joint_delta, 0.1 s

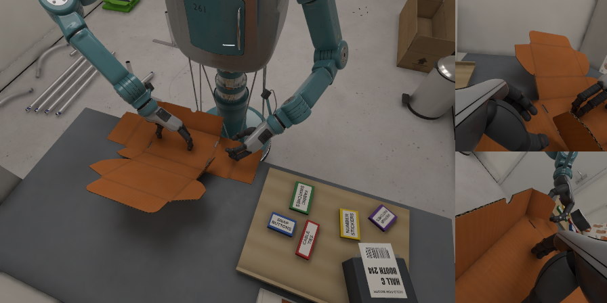R joints 89 27 -120 93 90 -18 -31, 456 -38 775, 15 2 -99, 1 100 2, 96, tips 15 -12 122, 21 105 124, 4 107 125. L joints -2 28 -6 112 63 -47 20, 426 160 806, 0 -77 -64, -100 0 0, 35, tips 15 -22 125, 21 -72 125, 4 -71 125. Torso joints 287. Base. Camera 855 321 1499, -49 -20 -85, -34 94 -3

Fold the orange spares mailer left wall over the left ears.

R489491496486504496496492t504504501i500500501m501495502 L502500500498501499500499t500500500i500500500m500500500 B500500500
